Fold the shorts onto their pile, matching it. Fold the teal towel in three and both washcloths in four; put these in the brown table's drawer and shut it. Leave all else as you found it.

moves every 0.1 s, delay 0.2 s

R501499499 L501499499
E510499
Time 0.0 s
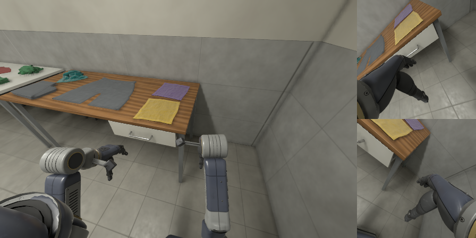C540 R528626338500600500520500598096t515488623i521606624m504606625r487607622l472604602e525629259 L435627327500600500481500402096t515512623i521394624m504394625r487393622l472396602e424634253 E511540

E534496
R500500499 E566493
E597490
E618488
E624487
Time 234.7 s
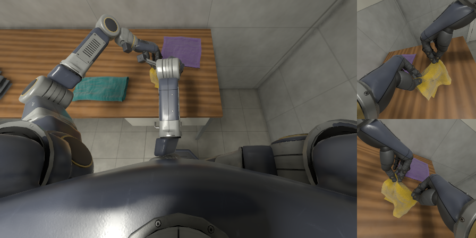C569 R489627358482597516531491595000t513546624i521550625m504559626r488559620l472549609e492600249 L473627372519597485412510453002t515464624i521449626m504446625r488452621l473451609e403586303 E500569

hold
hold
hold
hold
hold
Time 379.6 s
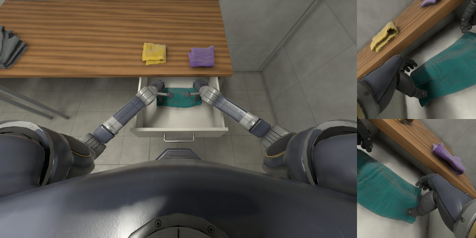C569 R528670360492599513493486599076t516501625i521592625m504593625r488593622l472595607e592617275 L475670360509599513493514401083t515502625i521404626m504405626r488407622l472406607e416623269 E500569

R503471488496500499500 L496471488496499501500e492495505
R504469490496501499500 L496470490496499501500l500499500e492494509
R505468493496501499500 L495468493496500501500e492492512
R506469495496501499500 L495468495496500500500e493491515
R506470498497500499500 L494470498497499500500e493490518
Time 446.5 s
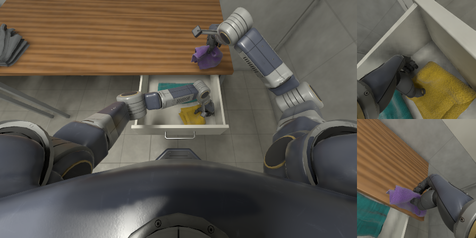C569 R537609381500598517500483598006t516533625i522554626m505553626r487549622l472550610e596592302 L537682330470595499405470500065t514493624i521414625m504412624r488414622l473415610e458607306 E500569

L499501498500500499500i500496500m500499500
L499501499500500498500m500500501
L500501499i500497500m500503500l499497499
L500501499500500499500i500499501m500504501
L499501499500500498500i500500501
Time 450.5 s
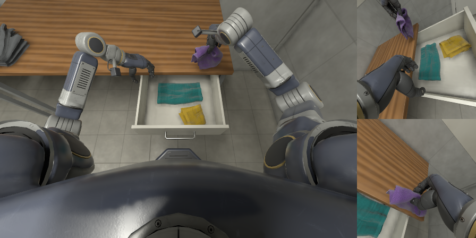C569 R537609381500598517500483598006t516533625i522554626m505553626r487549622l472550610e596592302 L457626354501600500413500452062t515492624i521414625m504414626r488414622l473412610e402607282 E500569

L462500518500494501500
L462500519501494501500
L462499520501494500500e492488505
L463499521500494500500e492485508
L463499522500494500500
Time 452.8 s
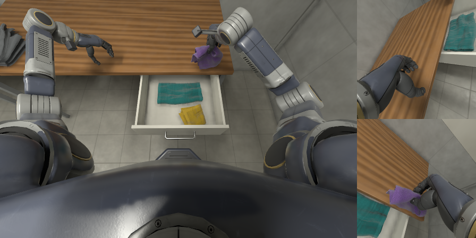C569 R537609381500599517500483599006t516533625i522554626m505553626r487549622l472550610e596592301 L406626383500600500429500429062t515492624i521414625m504414626r488414622l473412610e396590293 E500569

R486497486500492500500
R479496480500488500500
R474496476500486500500t503537483
R472496474500485500500
R471496475499484500500e498498503
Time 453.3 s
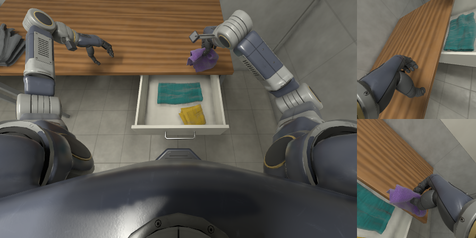C569 R530608374498598517486482598006t517533625i522554626m505553626r487548622l472550610e596593301 L406626383500600500429500429062t515492624i521414625m504414626r488414622l473412610e396590293 E500569

R471497476499484500500e498497504
R471497477500484501500e498499503
R470498477500484501500
R470498478500484500500
R470499479500484500500
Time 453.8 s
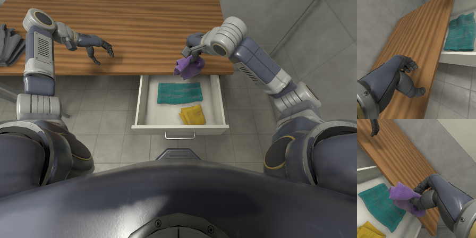C569 R513606361493598516458483589006t519533625i522555627m505553626r487548622l472550610e595592302 L406626383500600500429500429062t515492624i521414625m504414626r488414622l473412610e396590293 E500569

R470499479500484500500i497478490
R469499479500484501500e490497509
R468500480500485501500e488496510
R467501480500486501500 L501499499
R466501479501486502500
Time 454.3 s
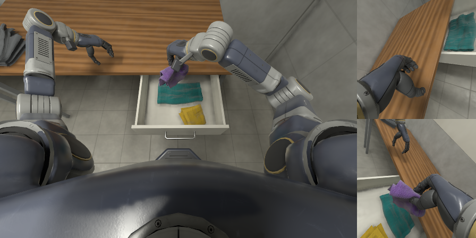C569 R495606350488598513433482572005t521533625i523555627m505552626r487548622l472550610e590592306 L406626383500600500429500429062t515492624i521414625m504414626r488414622l473412610e396590293 E500569

R465502478501485502500
R464503478501485502500
R465503479500486502500e479497510
R465504480500486501500
R465504482501486501500
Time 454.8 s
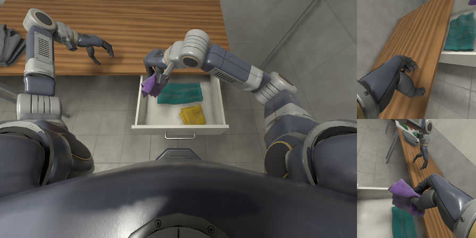C569 R475608339482598510416480551005t522533625i523555627m505552626r487547622l472550610e579592311 L406626383500600500429500429062t515492624i521414625m504414626r488414622l473412610e396590293 E500569

R466505484501485502500
R468505486501485502500
R469506488501486502500
R471507491501486502500e478496505
R473508493500486502500e479496504
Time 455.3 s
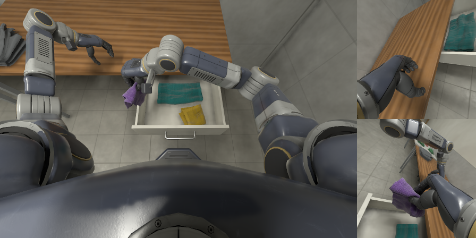C569 R455611330478598505406478525004t523534625i523555627m505551625r487547622l472550610e566591316 L406626383500600500429500429062t515492624i521414625m504414626r488414622l473412610e396590293 E500569

R476511496500489502500e480501501
R478515498501493503500e482507498
R479523499501495504500e484511495
R481530499500496504500
R484531499500497503500
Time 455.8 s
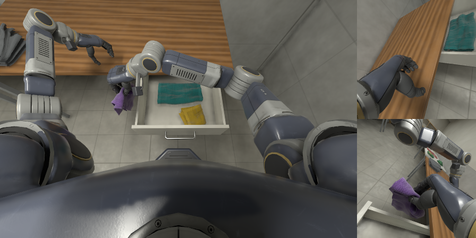C569 R440618328474597501404474506004t524534625i523555627m505551625r487547622l472550610e555591317 L406626383500600500429500429062t515492624i521414625m504414626r488414622l473412610e396590293 E500569

R487529499500497503500
R491523499
R494516499501499501500
R497508499501499501500
hold
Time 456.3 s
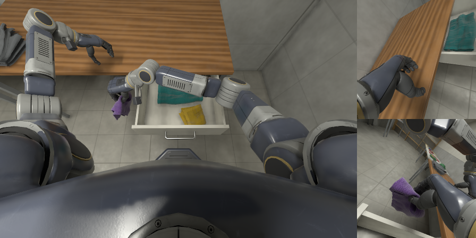C569 R432633328470595500405470501004t524534625i523555627m505551625r487547622l472550610e548598313 L406626383500600500429500429062t515492624i521414625m504414626r488414622l473412610e396590293 E500569

hold
Rt496535484
hold
hold
Rm499490495
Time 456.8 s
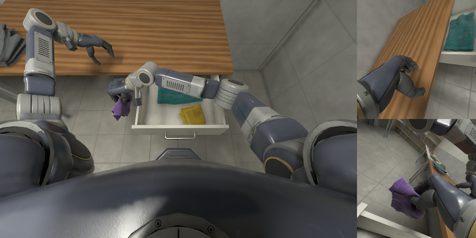C569 R431635328469595500405469500004t524534625i523555627m505551625r487547622l472550610e547599312 L406626383500600500429500429062t515492624i521414625m504414626r488414622l473412610e396590293 E500569

R502498498
hold
hold
Rt496536483i496477490
hold
hold
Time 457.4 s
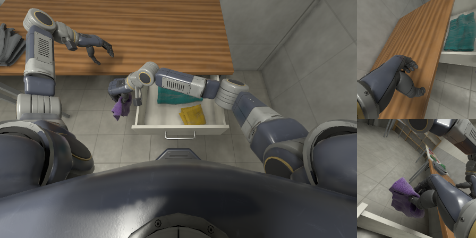C569 R432635328469595500405469500003t524534625i523555627m502550625r487547622l472550610e547599312 L406626383500600500429500429062t515492624i521414625m504414626r488414622l473412610e396590293 E500569

R505501499
R510503499500500501500
R514505499500500502500
R516507499e515507495
R517508499500500501500e516507495
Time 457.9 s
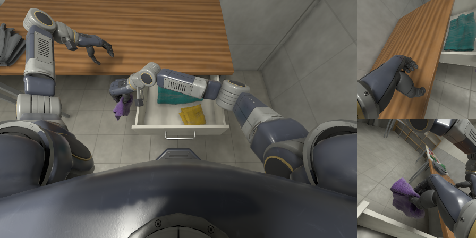C569 R433635328469595500405469500003t523535625i522555627m502549625r487547622l472550610e550600312 L406626383500600500429500429062t515492624i521414625m504414626r488414622l473412610e396590293 E500569

R517509499500500502500e515509493
R517509499
R517509499500499501500
R516510499500499501500
R516511499500500501500
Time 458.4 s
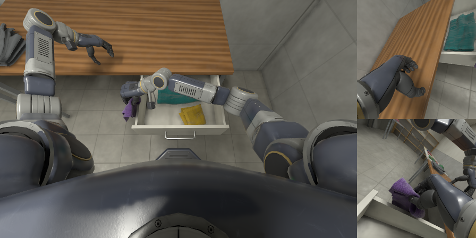C569 R442640328465594500406465501003t523535625i522556627m502550625r487547622l472550610e558605308 L406626383500600500429500429062t515492624i521414625m504414626r488414622l473412610e396590293 E500569

R516510499
R515510499500500501500
R514512499
R514512499
R514513499
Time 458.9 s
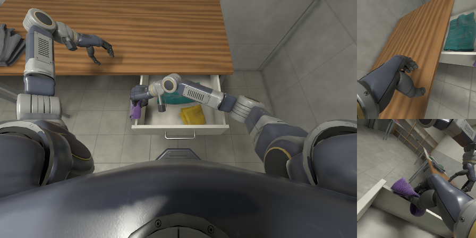C569 R450646328463593500407463500003t523535625i522556627m502550625r487547622l472550610e565611301 L406626383500600500429500429062t515492624i521414625m504414626r488414622l473412610e396590293 E500569

R514513499
R514513500e508505491
R513513499e507504493
R512514499e505504493
R511514499501500499500
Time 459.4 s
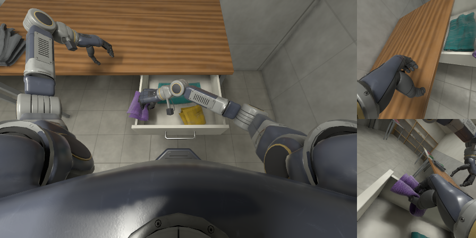C569 R458654328463593500407463500003t523535625i522556627m502550625r487547622l472550610e570615295 L406626383500600500429500429062t515492624i521414625m504414626r488414622l473412610e396590293 E500569

R511513500501500498500
R512513499500500498500
R513513499500500498500
R513513499500500497500
R513512499500500497500
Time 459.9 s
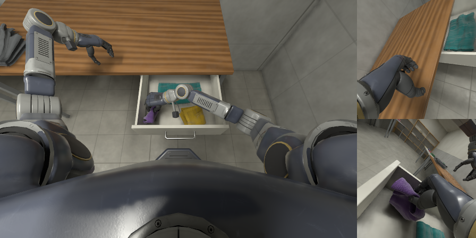C569 R464662328465594500406465500003t523535625i522556627m502550625r487547622l472550610e572617291 L406626383500600500429500429062t515492624i521414625m504414626r488414622l473412610e396590293 E500569

R513512499500499497500i497476490
R512511499500499497500
R510508499500500497500m503491495
R509506499
R507504500500500499500
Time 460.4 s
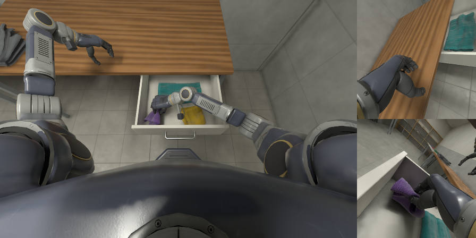C569 R471669328470595500405470500003t523535625i521556627m502549625r487547622l472550610e574619288 L406626383500600500429500429062t515492624i521414625m504414626r488414622l473412610e396590293 E500569

R504502500500500499500m500491495
Ri498475489
hold
hold
hold
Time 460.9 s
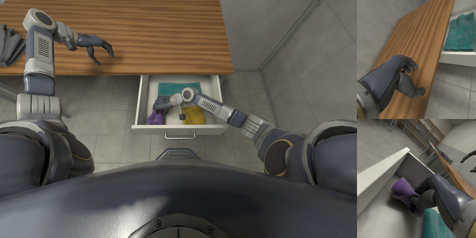C569 R473671328472596500404472500003t523534625i521556627m503549625r487547622l472550610e575619287 L406626383500600500429500429062t515492624i521414625m504414626r488414622l473412610e396590293 E500569

hold
R503501499
R507503499
R510505499500500499500
R512506499500500498500e505499498
R512506498e506499498
R513506499500500499500t497537483
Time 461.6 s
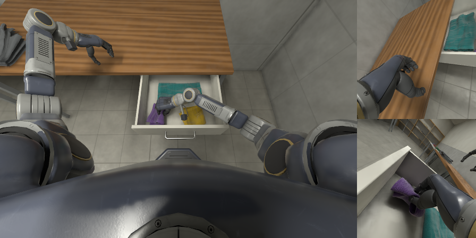C569 R476673328473596500404473500003t523534625i521555627m502549625r487547622l472550610e576620285 L406626383500600500429500429062t515492624i521414625m504414626r488414622l473412610e396590293 E500569

R513506499500500498500
R513506499
R513506499500500499500
R513505500500500499500
R513505500500500499500
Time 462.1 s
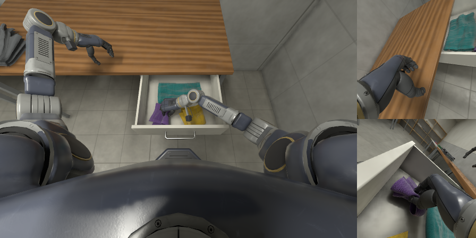C569 R483676328476597500403476500003t523534625i521556627m502549625r487547622l472550610e579620283 L406626383500600500429500429062t515492624i521414625m504414626r488414622l473412610e396590293 E500569

R513506499500500499500
R510506499500500499500
R508506499
R506505499
R505504499
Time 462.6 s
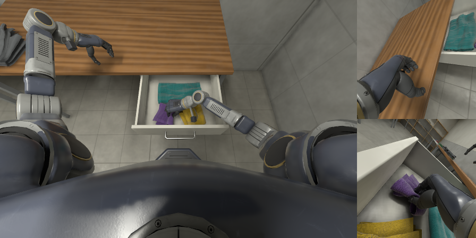C569 R489680328477597500403477500003t523534625i521555627m502549625r487547622l472550610e581621279 L406626383500600500429500429062t515492624i521414625m504414626r488414622l473412610e396590293 E500569

R503503499
hold
hold
R501501499500500499500t497536483i498476490m503491496
R500501499500500498500t495523491i499488495m502500499r499509502l498508502
R499501499500500497500t493497499i500511500m501520502r498523502l497523502
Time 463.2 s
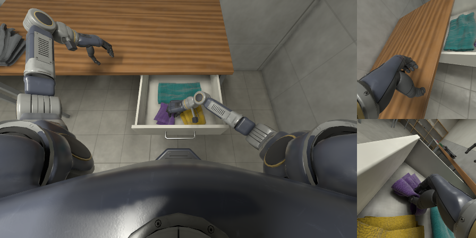C569 R491682328477597500403477500003t523534625i521555627m502549625r487547622l472550610e581621278 L406626384500600500429500429062t515492624i521414625m504414626r488414622l473412610e396590293 E500569

Rt492477499i500523499m500534500r498533502l498532500
R499501498500500498500t491471499i500527498m501532500r500530499l501526499
R498500498500500497500t495473499i500523497m501523498r502518497
Rt498490499i500518496m501514497r502508498l503508498
R499499499500500498500t500499500i500508498m501507498
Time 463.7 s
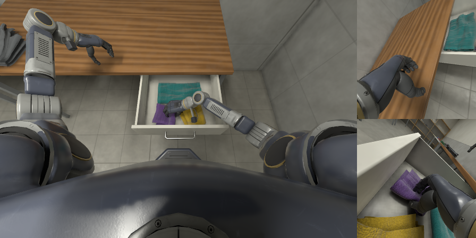C569 R490682327481598500402481501043t516518625i521575626m504577626r485578624l470579611e581621279 L406626383500600500429500429062t515492624i521414625m504414626r488414622l473412610e396590293 E500569

R499499499500500498500t501503500i500499500m500499500l501503499e500495508
R499499499500500498500i500495502m499496502
R499500499501500498500i500495502m499495502
R498500498500500498500
R499499499500500498500
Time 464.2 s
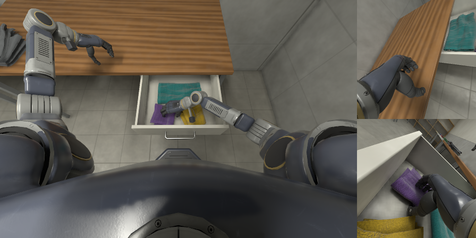C569 R490682327485599500401485501064t515509624i521587624m504587624r487585622l473587609e581619283 L406626383500600500429500429062t515492624i521414625m504414626r488414622l473412610e396590293 E500569

R499500499500500498500i500499500
R499500499500499498500
R499500499500500498500
R499500499500500498500
R499500499500500498500
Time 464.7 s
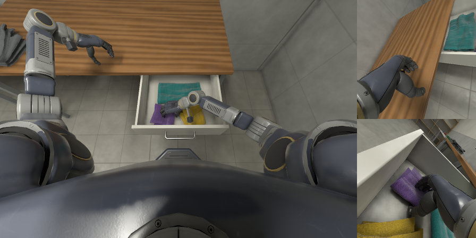C569 R489682327489599500401489500060t515509624i521584625m504584625r487585622l472587609e580618285 L406626383500600500429500429062t515492624i521414625m504414626r488414622l473412610e396590293 E500569

R498500499500500498500
R498500498500500498500
R499501499500500498500
R499501499500500498500i500501500
R499500499
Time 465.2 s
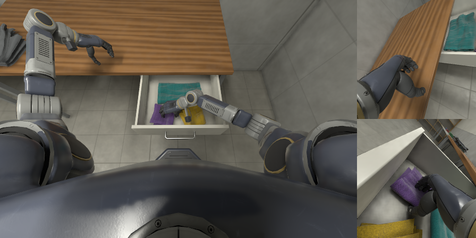C569 R488682327493600500400493500060t515509624i521584625m504584625r487585622l472587609e579617287 L406626383500600500429500429062t515492624i521414625m504414626r488414622l473412610e396590293 E500569

hold
Rm500502500
hold
R501499499i500502500
R501490499m501502500
R501478499
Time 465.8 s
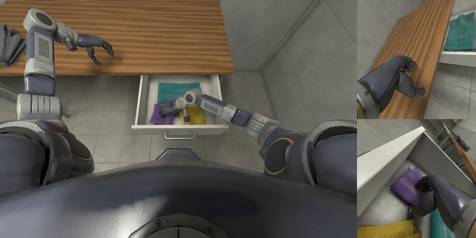C569 R487682327494600500400494500060t515509624i521584625m504584625r487585622l472587609e579617288 L406626383500600500429500429062t515492624i521414625m504414626r488414622l473412610e396590293 E500569

R501467500
R501460500i500499500m500499500e510488511
R506457501500501499500m499499500
R512456502500503499500
R519457504500503499500
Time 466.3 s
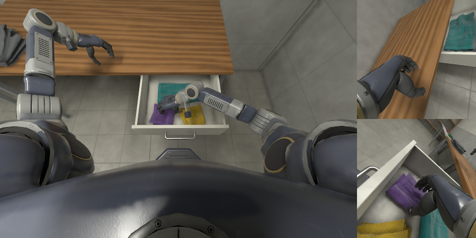C569 R488667327495600500400495500061t515509624i521585625m505585625r487585622l472587609e582614291 L406626383500600500429500429062t515492624i521414625m504414626r488414622l473412610e396590293 E500569

R525460505500503499500
R527466507500503500500e519486500
R528472508500504499500
R530476510499505499500
R531479511499506499500
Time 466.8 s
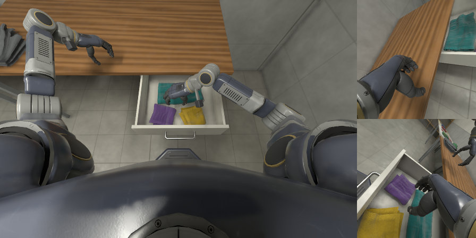C569 R500645330496600501400496507061t515509624i521585625m504585625r487585622l472587609e592607292 L406626383500600500429500429062t515492624i521414625m504414626r488414622l473412610e396590293 E500569

R534482514500506499500
R537483516500507499500
R539484518500507499500e517488493
R540486518500506499500
R541488520500507499500
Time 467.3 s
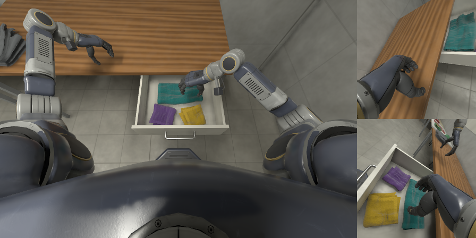C569 R518634338498600500402498519061t515509624i521585625m504585625r487585622l472587609e601602287 L406626383500600500429500429062t515492624i521414625m504414626r488414622l473412610e396590293 E500569

R541490520499507499500
R541492520499506499500
R541495519500506499500e510490495
R540497519500507499500
R539499518500506499500
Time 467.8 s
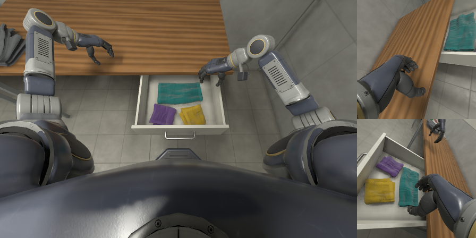C569 R541629350499600500405499531061t515509624i521585625m504585625r487585622l472587609e608597283 L406626383500600500429500429062t515492624i521414625m504414626r488414622l473412610e396590293 E500569

R539500518500506500500
R539500519500506500500
R539499519501505500500e504491503
R538499518501505500500e504489504
R535499517500505499500
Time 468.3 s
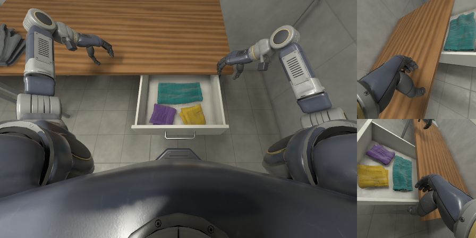C569 R563628361499600499409500542061t515509624i521585625m504585625r487585622l472587609e611593281 L406626383500600500429500429062t515492624i521414625m504414626r488414622l473412610e396590293 E500569

R530500514500505499500
R523500511
R517499508500502500500
R508499503500502500500
R502499500
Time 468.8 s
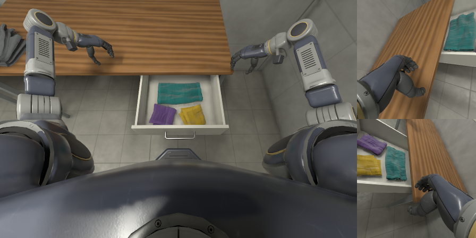C569 R580629369500600500413500549061t515509624i521585625m504585625r487585622l472587609e612589283 L406626383500600500429500429062t515492624i521414625m504414626r488414622l473412610e396590293 E500569

hold
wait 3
R499500499
R499501499
hold
hold
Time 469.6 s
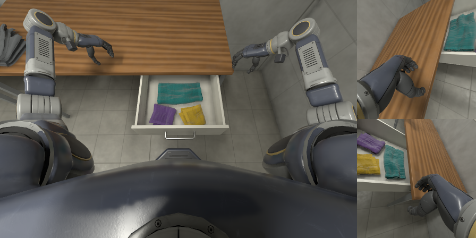C569 R581629370500600500414500550061t515509624i521585625m504585625r487585622l472587609e612589284 L406626383500600500429500429062t515492624i521414625m504414626r488414622l473412610e396590293 E500569

R500499499
hold
B497499500
B489496500
B477493500
B466489500
R502497495501500500500 B456486500
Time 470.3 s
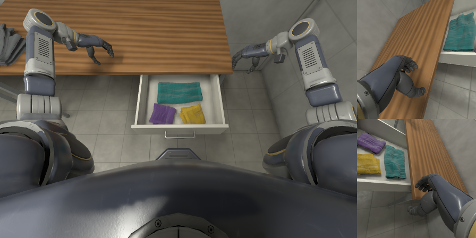C569 R581629369500600499414500550061t515509624i521585625m504585625r487585622l472587609e613589283 L406627383500600500429500429062t515492624i521414625m504414626r488414622l473412610e396590291 E500569

B448483500
R501500499 B443482500
B441481500
B441482500
B444482500
